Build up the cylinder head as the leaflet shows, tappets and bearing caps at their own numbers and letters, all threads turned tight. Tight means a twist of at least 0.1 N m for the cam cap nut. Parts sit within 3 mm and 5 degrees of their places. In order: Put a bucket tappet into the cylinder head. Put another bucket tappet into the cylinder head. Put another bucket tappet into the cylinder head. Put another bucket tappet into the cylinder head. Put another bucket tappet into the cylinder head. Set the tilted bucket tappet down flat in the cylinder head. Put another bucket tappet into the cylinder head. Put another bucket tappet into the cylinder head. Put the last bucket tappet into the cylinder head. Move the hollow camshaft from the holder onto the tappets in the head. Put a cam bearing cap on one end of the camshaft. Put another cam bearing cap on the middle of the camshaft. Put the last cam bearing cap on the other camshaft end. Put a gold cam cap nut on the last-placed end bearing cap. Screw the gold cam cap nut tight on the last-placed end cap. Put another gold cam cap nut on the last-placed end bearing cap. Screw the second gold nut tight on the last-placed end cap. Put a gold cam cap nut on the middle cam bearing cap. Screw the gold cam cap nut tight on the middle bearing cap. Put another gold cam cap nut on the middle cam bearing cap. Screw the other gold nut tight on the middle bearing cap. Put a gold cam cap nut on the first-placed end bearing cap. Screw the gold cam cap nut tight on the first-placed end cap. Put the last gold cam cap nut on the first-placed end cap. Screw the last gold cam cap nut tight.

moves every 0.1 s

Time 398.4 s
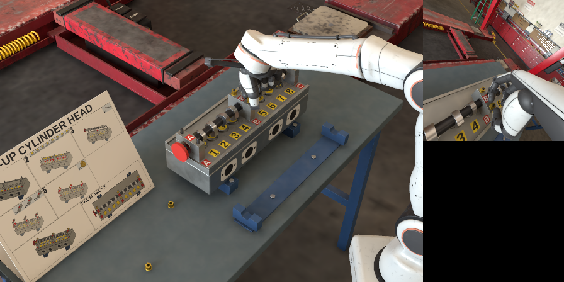C542 R532743557500600500520499598000t512553654i537575655m509563598r486559587l469557579e606654458

Rt506508498i495492497
Rt507505499i497496498
Rt507504499i497496498
Rt508504498i496496497
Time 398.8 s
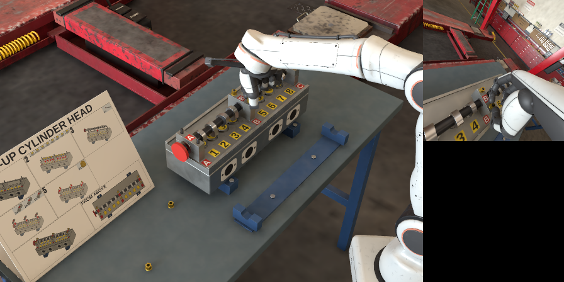C542 R532743557500600501520499598000t514553655i535575656m509563598r486559587l469557579e607653458

Rt508504498i495496497
Rt509504497i495496497
Rt508505497i495496497
Rt508506496i496495496
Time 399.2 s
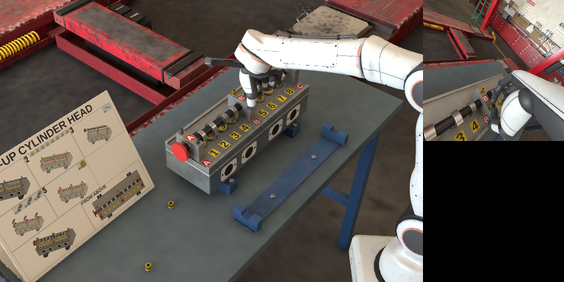C542 R532743557500600501520499598000t520550655i530578657m509563598r486559587l469557579e607653458

Rt507507497
Rt506507497i499495497
Rt502497500i499503500
Rt502495500i499506500
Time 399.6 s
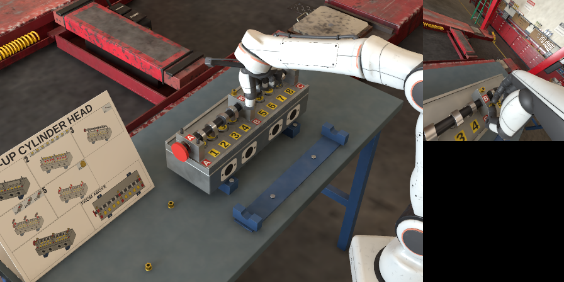C542 R532743557500600501520499598002t525548654i526580656m509563598r486559587l469557579e607653458

Rt500495500i500505500
Rt494498500i504502500
Rt489502500i510498500
Rt487505500i512495500
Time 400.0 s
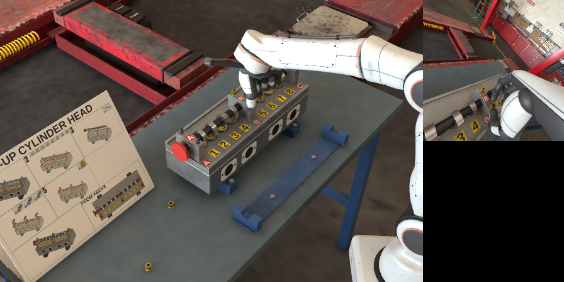C542 R532743557500600500520499598005t517546655i534582656m509563598r486559587l469557579e606654458

Rt491506500i508494500
Rt498506500i502494499
Rt504508499i496493498
Rt506508498i494492497
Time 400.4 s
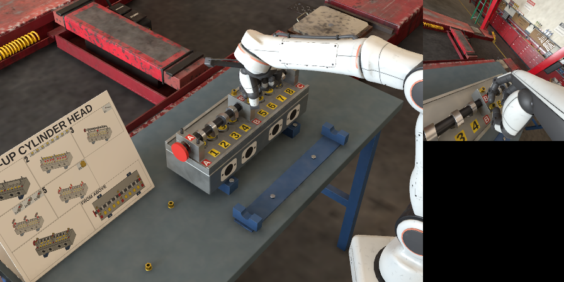C542 R532743557500600500520500598000t513553655i536574655m509563598r486559587l469557579e606654458

Rt507505499
Rt507505498i497496498
Rt508505497i497496497
Rt508505497i496496497
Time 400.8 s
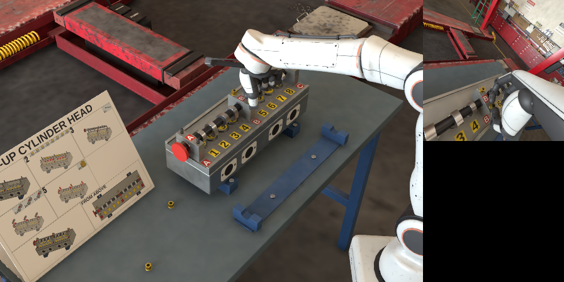C542 R532743557500600501520499598000t515552656i535575657m509563598r486559587l469557579e607653458

Rt508505497i495496497
Rt508505496i495496496
Rt508506496i496495496
Rt507506497i497495497
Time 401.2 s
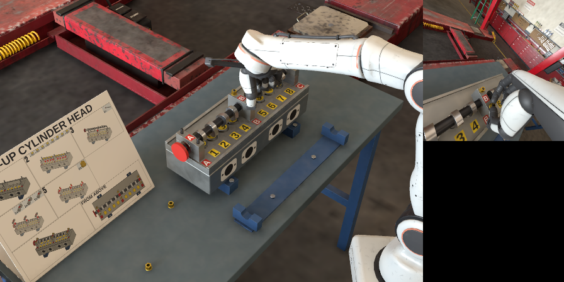C542 R532743557500600501520499598000t522550655i528578656m509563598r486559587l469557579e607654458

Rt507507497
Rt503499500i499502500
Rt502496500i500505500
Rt500495500i499505500
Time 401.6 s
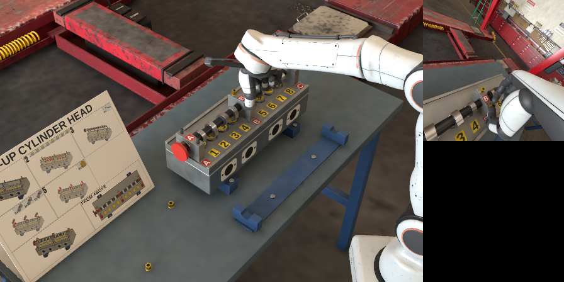C542 R532743557500600501520499598004t526547655i526582656m509563598r486559587l469557579e607653458

Rt497496500i502503500
Rt491500500i507500500
Rt487504500i511496500
Rt488506500i510495500
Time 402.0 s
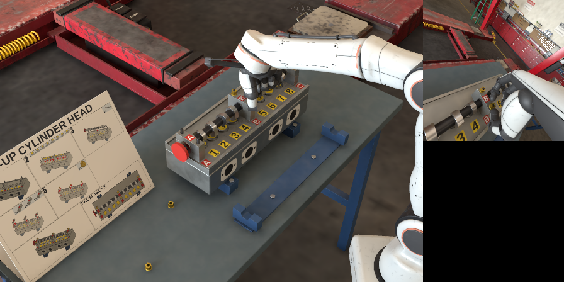C542 R532743557500600500520499598004t514547655i536581657m509563598r486559587l469557579e606654458

Rt495506500i505494500
Rt502507499i499493498
Rt506509498i495492497
Rt507506499i495493497
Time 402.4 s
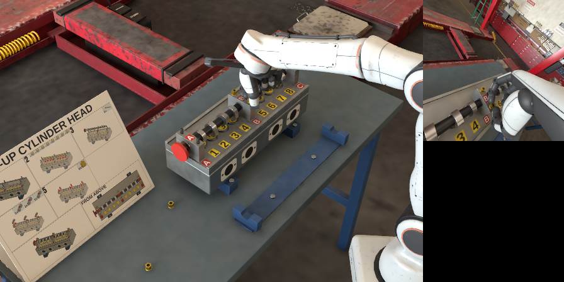C542 R532743557500600501520499598000t513554654i536574655m509563598r486559587l469557579e606654458

Ri496496498
Rt507504498
Rt507504498i496496497
Rt508504497i496496497
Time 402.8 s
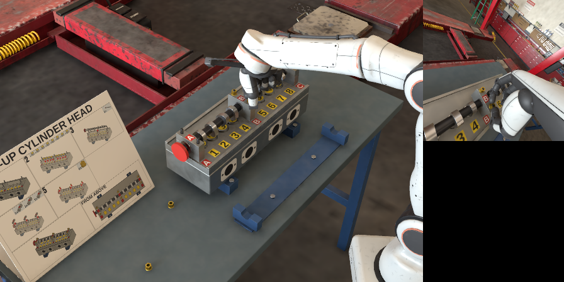C542 R532743557500600501520499598000t516552655i533576657m509563598r486559587l469557579e607653458

Rt508505497i495496497
Rt508505496i495496496
Rt508506497i496495496
Rt507507497
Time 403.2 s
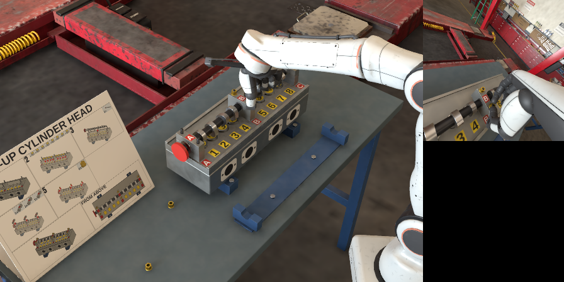C542 R532743557500600501520499598000t523550655i526578656m509563598r486559587l469557579e607654458

Rt504499500i499501500
Rt503497500i500504500
Rt502495500i500505500
Rt499496500
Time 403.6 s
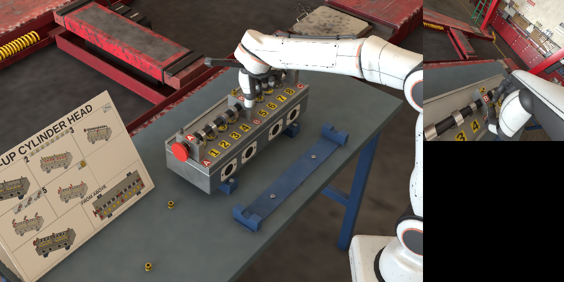C542 R532743557500600500520499598006t526546655i526583656m509563598r486559587l469557579e607654458

Rt493498500i505501500
Rt488502500i510498500
Rt487506500i512495500
Rt492507500i507494500
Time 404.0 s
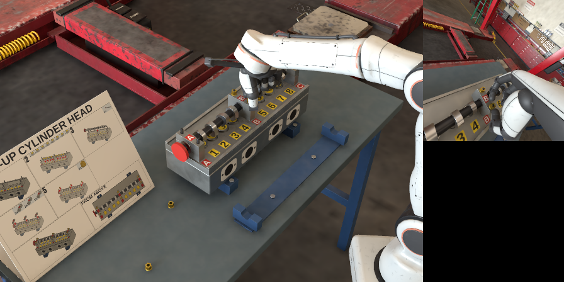C542 R532743557500600500520499598002t512549655i538580657m509563598r486559587l469557579e606654458

Rt499507500i501493499
Rt505508498i496492497
Rt506508498i494492497
Rt506505499i496495498
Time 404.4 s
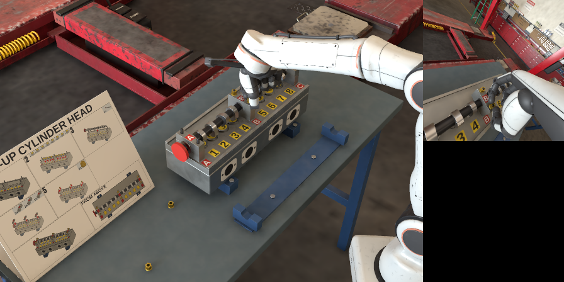C542 R532743557500600501520499598000t513554655i536574656m509563598r486559587l469557579e607654458

Rt506504499i496496498
Rt507504498i496496497
Rt508504497i496497497
Rt509504496i496496496
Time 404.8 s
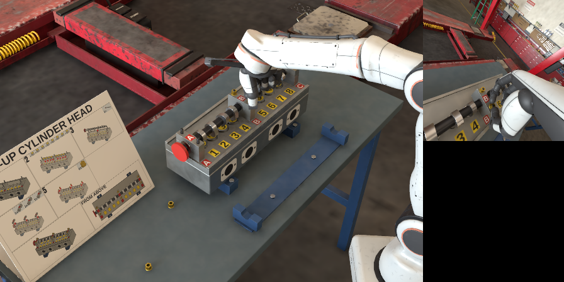C542 R532743557500600501520499598000t517551655i532577657m509563598r486559587l469557579e607654458

Rt509505496i496496496
Rt508505497i495495497
Rt507506497
Rt506507497
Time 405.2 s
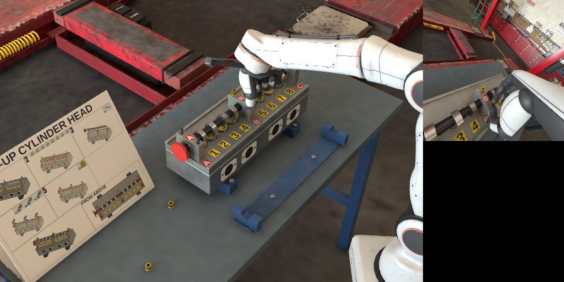C542 R532743557500600501520499598000t524550654i526578657m509563598r486559587l469557579e607653458

Rt503498500i500502500
Rt501495501i499505500
Rt500495500i499505499
Rt495497500i503503500
